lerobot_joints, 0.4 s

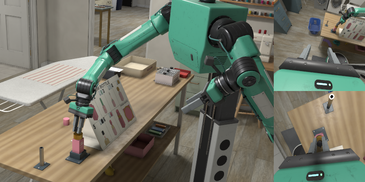R joints 48 24 -74 82 -133 69 24, 623 -69 153, 22 14 -97, 55 -84 0, 18. L joints -13 43 51 125 -88 98 -33, 398 477 491, 54 -50 -68, -68 -74 0, 60. Torso joints 898. Camera 976 1333 923, -39 -85 -36, -92 39 7
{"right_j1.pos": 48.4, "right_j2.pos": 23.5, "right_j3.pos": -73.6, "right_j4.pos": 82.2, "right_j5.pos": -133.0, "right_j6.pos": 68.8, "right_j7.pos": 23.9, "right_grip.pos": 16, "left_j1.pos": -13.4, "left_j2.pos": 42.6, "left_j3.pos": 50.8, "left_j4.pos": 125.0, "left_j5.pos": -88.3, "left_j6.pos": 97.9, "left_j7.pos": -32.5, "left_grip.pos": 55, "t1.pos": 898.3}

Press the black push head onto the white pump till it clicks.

{"right_j1.pos": 47.8, "right_j2.pos": 23.5, "right_j3.pos": -73.8, "right_j4.pos": 81.7, "right_j5.pos": -133.5, "right_j6.pos": 67.9, "right_j7.pos": 23.8, "right_grip.pos": 7, "left_j1.pos": -13.4, "left_j2.pos": 42.5, "left_j3.pos": 50.8, "left_j4.pos": 125.0, "left_j5.pos": -88.3, "left_j6.pos": 97.9, "left_j7.pos": -32.6, "left_grip.pos": 55, "t1.pos": 898.4}
